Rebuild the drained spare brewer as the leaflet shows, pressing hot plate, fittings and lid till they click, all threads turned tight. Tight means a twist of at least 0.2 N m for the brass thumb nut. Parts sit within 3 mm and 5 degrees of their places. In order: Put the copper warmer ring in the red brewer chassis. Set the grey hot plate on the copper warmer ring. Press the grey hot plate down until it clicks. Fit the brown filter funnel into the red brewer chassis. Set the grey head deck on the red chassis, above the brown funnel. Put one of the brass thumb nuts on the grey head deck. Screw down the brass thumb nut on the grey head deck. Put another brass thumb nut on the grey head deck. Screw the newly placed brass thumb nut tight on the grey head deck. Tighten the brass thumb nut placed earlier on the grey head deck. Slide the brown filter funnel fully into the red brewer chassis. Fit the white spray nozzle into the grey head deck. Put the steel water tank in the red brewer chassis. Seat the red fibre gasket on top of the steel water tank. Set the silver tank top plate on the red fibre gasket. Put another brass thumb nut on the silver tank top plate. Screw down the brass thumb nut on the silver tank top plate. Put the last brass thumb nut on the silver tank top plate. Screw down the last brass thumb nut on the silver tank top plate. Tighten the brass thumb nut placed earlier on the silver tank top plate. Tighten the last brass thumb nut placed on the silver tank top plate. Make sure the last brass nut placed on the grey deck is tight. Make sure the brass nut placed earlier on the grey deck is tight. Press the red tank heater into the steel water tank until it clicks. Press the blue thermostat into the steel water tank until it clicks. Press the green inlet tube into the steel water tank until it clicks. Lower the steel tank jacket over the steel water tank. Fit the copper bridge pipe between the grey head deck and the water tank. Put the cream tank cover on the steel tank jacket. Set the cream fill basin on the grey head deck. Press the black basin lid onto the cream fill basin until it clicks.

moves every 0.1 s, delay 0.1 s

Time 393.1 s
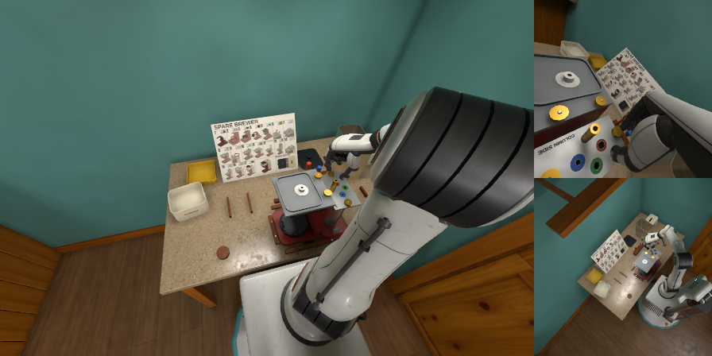C550 R572642378502600501430501571019t521539677i522597679m509561605r486557594l470555585e544532281

R479500510i500498499
R479499495i500501500
R482499485
R483499482
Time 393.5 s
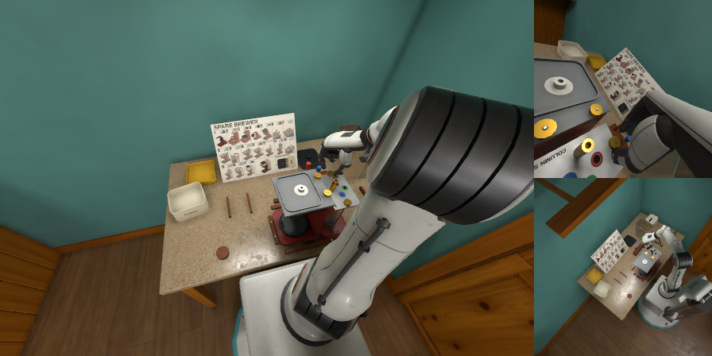C550 R564642380502600501430501571021t517535677i522594678m509561605r486557594l470555585e543532282

R493500481t505506499
R510500479
R519499488t501501500
R519499503t499499500
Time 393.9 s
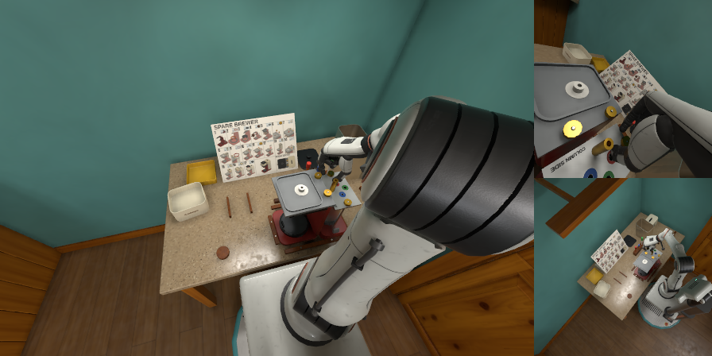C550 R565642372502600502430500571017t522540676i522594678m509562605r486557594l470555585e539530276

R518500514
R520500519
R509501520i499494499
R491501520i500493499
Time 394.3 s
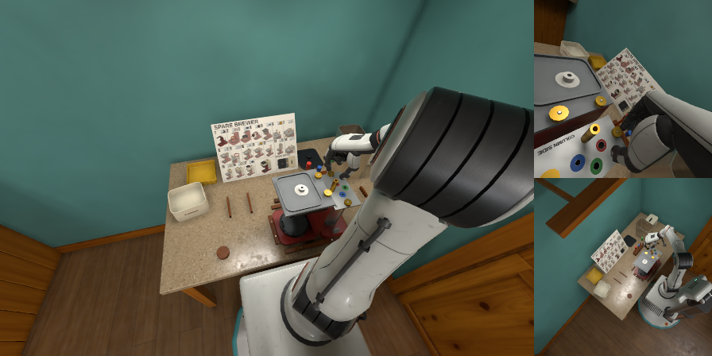C550 R571642378501600501430501571019t521539676i522597678m509561605r486557594l470555585e544532281

R480500510i500498500
R480499495
R482499485i500501500
R482499482
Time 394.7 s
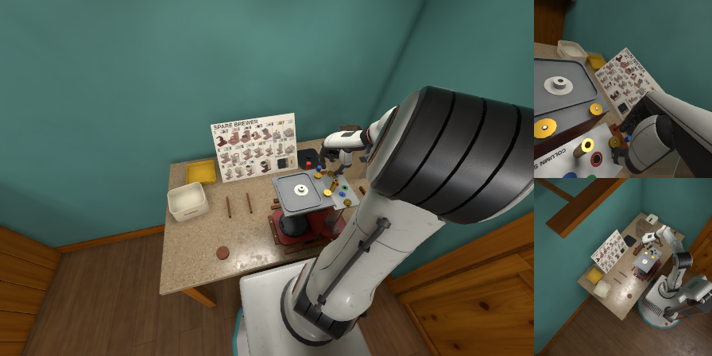C550 R564642380502600501430501571021t517535677i522594678m509561605r486557594l470555585e543532282

R493500480t505505500
R510499479t504505500
R519499488t501501500
R519500504t499500500
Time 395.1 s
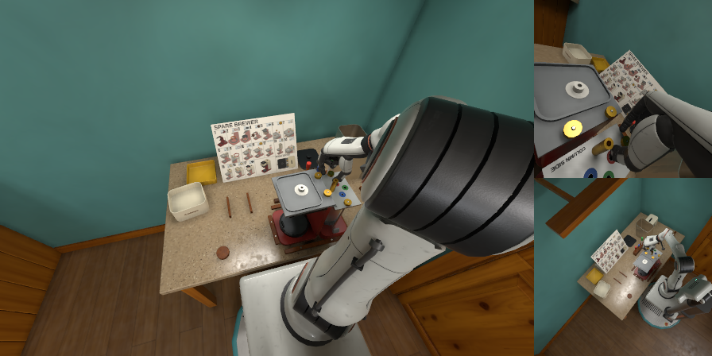C550 R565642372502600502430500571017t523539677i522594678m509562605r486557594l470555585e539530276

R518501514
R520500518
R509500519i499494499
R491500520i500493499
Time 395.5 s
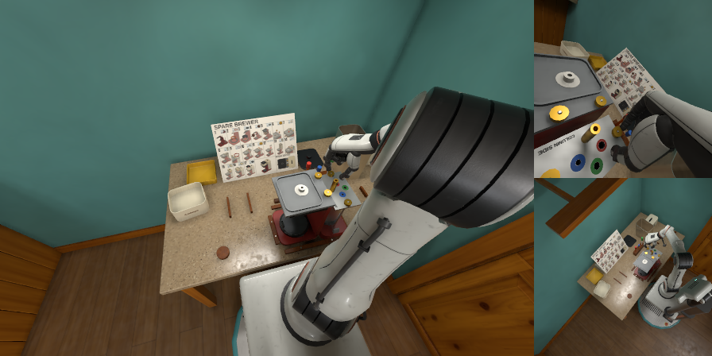C550 R571642378501600501430501571019t521539677i522597678m509561605r486557594l470555585e544532281

R480500510i500498500
R480499495
R482499485
R482500483
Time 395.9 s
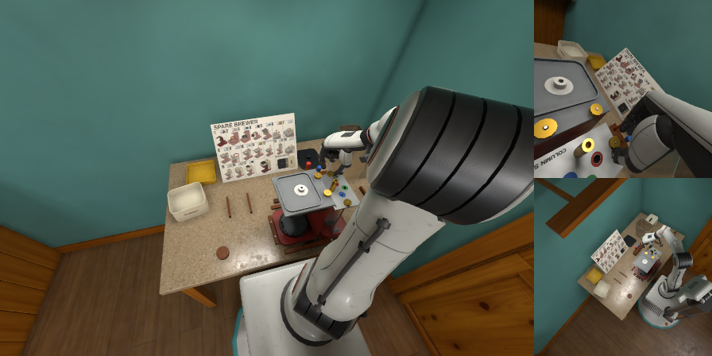C550 R564642380502600501430501571021t517536677i522594678m509561605r486557594l470555585e543532282

R493500481t505505500
R510499479t504505499
R519499488t501501500
R520499503t499499500
